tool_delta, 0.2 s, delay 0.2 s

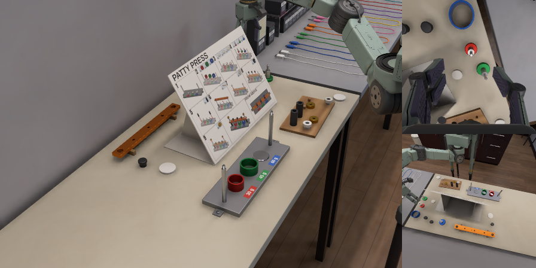R 146 740 1692, 0 100 -1, 80 1 60, 76. Base. Camera 1756, -2 56 83, 100 4 0

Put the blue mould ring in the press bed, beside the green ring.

R578484555500501504500 B500500500
